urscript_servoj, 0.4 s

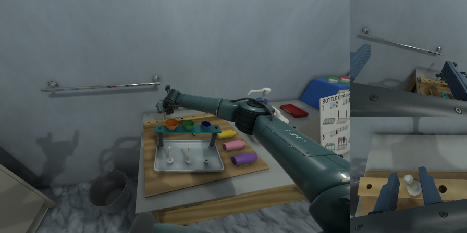R joints 82 16 -91 58 -123 47 42, 724 -79 112, 68 15 -72, 23 -97 1, 31. L joints 55 81 21 139 -94 89 48, 323 314 525, 98 -11 -17, -10 -99 7, 110. Torso joints 349. Base. Head -12 36. Camera 115 -18 513, 79 -17 -59, -21 -98 0
servoj([1.4273, 0.2846, -1.5937, 1.0201, -2.1554, 0.8137, 0.7348]) # right
rq_move(184) # right
servoj([0.9538, 1.4184, 0.3728, 2.4288, -1.6458, 1.5453, 0.8423]) # left
rq_move(0) # left
set_torso([0.349])
set_base([0.000, 0.000, 0.0000])
set_head([-0.2080, 0.6298])

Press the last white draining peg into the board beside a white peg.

servoj([1.3809, 0.2266, -1.5917, 0.8936, -2.1414, 0.7455, 0.6822]) # right
set_base([0.000, 0.000, -0.0004])
